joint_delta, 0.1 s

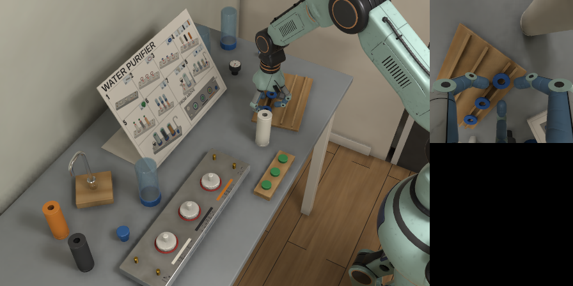R joints 20 49 86 4 40 -41, 523 -201 44, 0 0 -100, 95 30 0, 46, tips 0 -31 133, 27 15 133, -27 16 133. Torso joints 302. Base. Camera 83 899 1189, 33 -58 -75, -87 -49 0

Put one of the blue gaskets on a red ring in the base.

R500512500501487503499t500500500i499501500m500500500 B500500500
